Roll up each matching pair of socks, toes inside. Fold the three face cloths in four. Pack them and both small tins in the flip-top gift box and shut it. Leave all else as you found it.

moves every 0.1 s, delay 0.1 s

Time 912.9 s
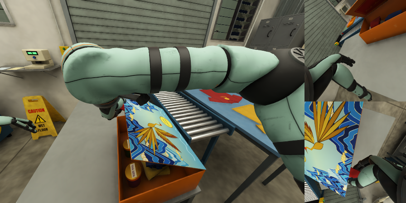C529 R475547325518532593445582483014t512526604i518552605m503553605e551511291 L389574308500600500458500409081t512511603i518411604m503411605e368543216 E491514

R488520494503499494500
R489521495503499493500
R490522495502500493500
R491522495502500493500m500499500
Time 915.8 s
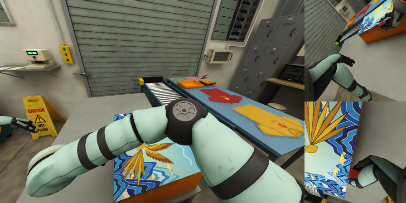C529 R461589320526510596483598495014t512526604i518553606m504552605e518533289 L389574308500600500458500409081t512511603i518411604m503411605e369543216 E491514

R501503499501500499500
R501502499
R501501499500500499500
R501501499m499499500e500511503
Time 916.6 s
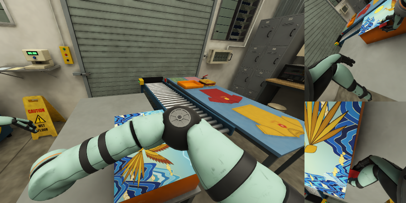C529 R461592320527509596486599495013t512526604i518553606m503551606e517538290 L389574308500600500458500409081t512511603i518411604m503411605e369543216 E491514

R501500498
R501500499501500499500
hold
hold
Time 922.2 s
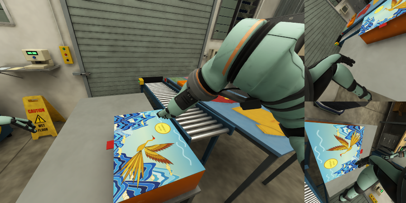C529 R519541317510551586422557475081t512490603i518589604m503590605e594538293 L388573308500600500458500409081t512511603i518411604m503411605e368543216 E491514

hold
hold
R501499499
hold
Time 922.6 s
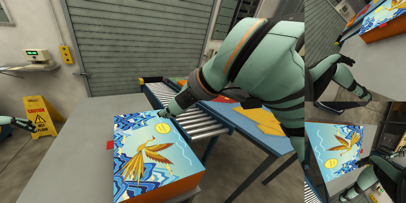C529 R519541317510551586422557475081t512490603i518589604m503590605e594538293 L388573308500600500458500409081t512511603i518411604m503411605e368543216 E491514

hold
hold
hold
hold
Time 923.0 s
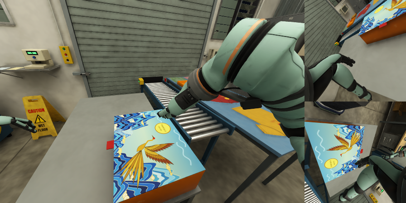C529 R519541317510551586422557475081t512490603i518589604m503590605e594538293 L388573308500600500458500409081t512511603i518411604m503411605e368543216 E491514

hold
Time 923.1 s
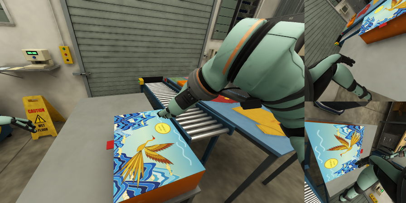C529 R519541317510551586422557475081t512490603i518589604m503590605e594538293 L388573308500600500458500409081t512511603i518411604m503411605e368543216 E491514

hold
hold
hold
hold
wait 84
done
